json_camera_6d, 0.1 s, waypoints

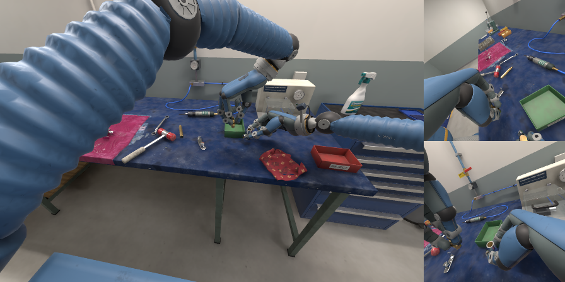R 198 -40 770, -78 46 41, 7 -59 80, 8, tips 27 51 197, 30 97 200, 11 72 101, -18 68 90. L 98 -102 691, 0 80 60, 100 4 -6, 2, tips 26 -57 197, 41 -83 199, 10 -88 199, -18 -69 89. Camera 492, 0 -81 -59
{"right": {"position": [0.198, -0.040, 0.770], "rotation": [-0.615, -0.659, -0.432, 0.074, -0.594, 0.801], "gripper": 0.008, "thumb": [0.027, 0.051, 0.197], "index": [0.030, 0.097, 0.200], "middle": [0.011, 0.072, 0.101], "ring": [-0.018, 0.068, 0.090]}, "left": {"position": [0.098, -0.102, 0.691], "rotation": [0.074, -0.597, 0.799, 0.997, 0.042, -0.061], "gripper": 0.002, "thumb": [0.026, -0.057, 0.197], "index": [0.041, -0.083, 0.199], "middle": [0.010, -0.088, 0.199], "ring": [-0.018, -0.069, 0.089]}}

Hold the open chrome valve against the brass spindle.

{"right": {"position": [0.150, -0.028, 0.756], "rotation": [-0.619, -0.656, -0.433, 0.065, -0.592, 0.803], "gripper": 0.000, "thumb": [0.030, 0.069, 0.192], "index": [0.032, 0.078, 0.194], "middle": [0.011, 0.072, 0.101], "ring": [-0.018, 0.067, 0.092]}, "left": {"position": [0.098, -0.101, 0.692], "rotation": [0.079, -0.593, 0.801, 0.997, 0.048, -0.062], "gripper": 0.000, "thumb": [0.028, -0.073, 0.192], "index": [0.040, -0.075, 0.196], "middle": [0.010, -0.080, 0.196], "ring": [-0.018, -0.069, 0.090]}}
